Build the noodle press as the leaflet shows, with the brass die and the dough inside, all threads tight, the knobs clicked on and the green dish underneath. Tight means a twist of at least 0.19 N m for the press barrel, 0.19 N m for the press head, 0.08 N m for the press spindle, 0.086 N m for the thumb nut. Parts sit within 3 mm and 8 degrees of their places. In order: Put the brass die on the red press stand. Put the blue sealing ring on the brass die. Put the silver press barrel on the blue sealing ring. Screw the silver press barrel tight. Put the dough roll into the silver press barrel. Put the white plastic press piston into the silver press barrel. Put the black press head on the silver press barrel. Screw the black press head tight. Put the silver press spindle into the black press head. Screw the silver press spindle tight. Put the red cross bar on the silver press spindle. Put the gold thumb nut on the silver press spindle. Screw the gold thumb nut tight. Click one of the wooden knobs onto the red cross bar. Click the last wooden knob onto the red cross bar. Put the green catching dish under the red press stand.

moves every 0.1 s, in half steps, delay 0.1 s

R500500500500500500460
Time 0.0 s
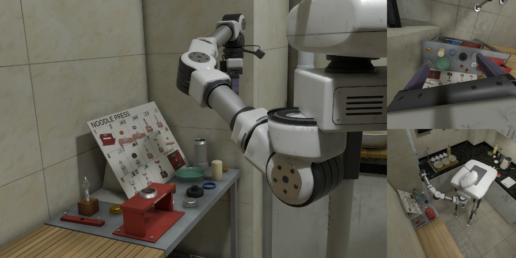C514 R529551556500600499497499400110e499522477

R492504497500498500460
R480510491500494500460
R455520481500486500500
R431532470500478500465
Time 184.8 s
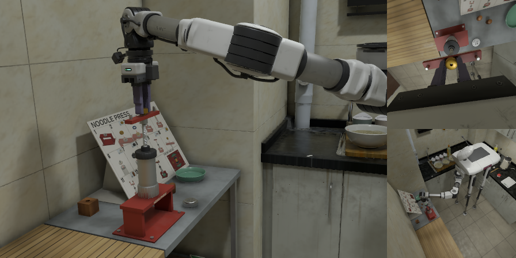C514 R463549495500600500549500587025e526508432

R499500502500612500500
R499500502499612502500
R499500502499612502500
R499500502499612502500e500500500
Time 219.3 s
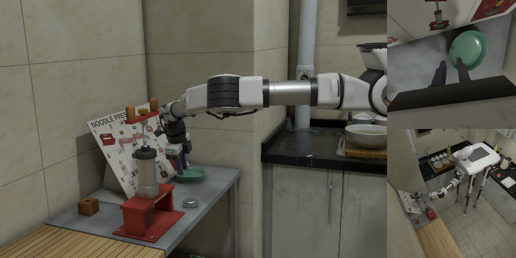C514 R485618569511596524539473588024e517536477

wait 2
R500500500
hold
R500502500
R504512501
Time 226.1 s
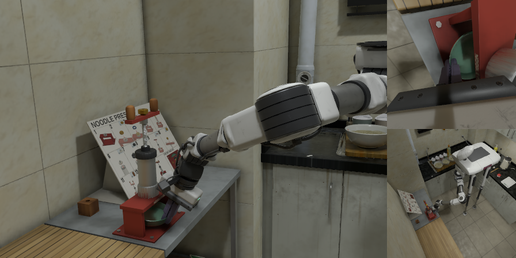C514 R475625490460590517418456537002e537534407

hold
R500500500499500502506
R497498501
R496496502500500500500
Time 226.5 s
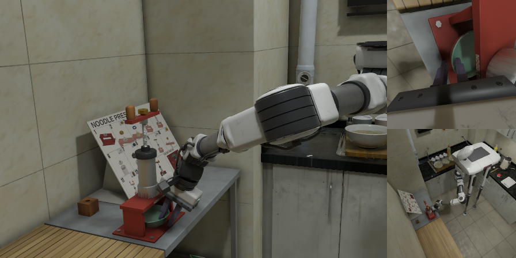C514 R475625490459590517418456537019e537535407

R503484499
R511472495500500500531e506476495
R520456492e513460487
R528446488499500497500
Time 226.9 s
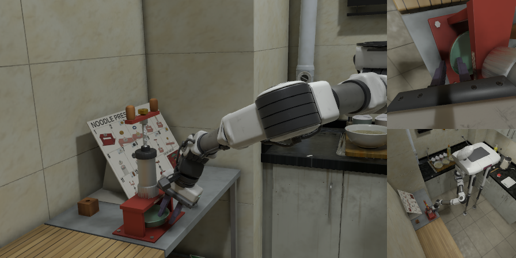C514 R476622490459590517418456537033e537532406

R542436481496500485500
R561438471489500473500
R571436467485500468500
R573440468487500467500
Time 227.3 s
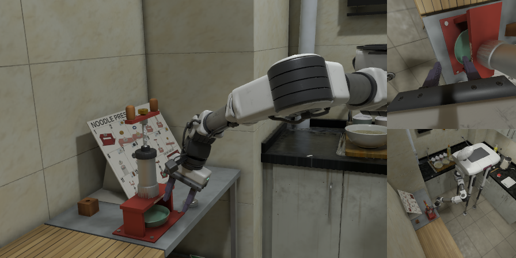C514 R484610485468594514414465538050e542520403

R559454475489500473500
R537470484492500483500
R517486492497500491500
hold
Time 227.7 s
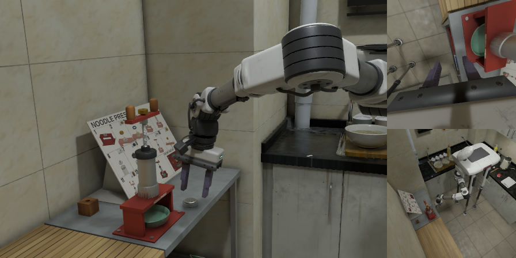C514 R496600480485599506410483540050e546511402

hold
hold
hold
hold
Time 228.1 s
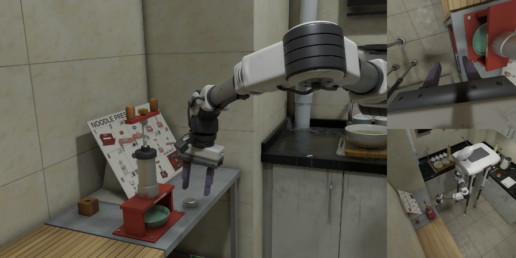C514 R497599480486599506410485540050e546510402

hold
hold
hold
hold
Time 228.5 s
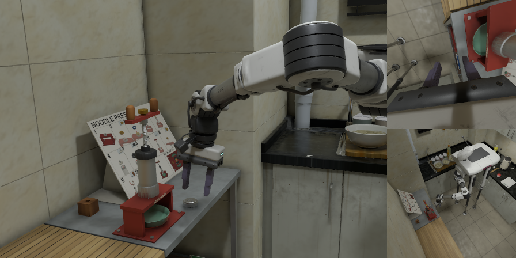C514 R497599480486599506410485540050e546510402

hold
hold
hold
hold
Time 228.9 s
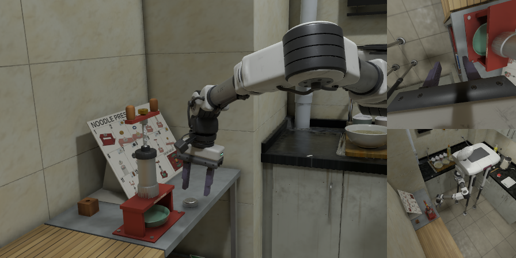C514 R497599480486599506410485540050e546510402

done
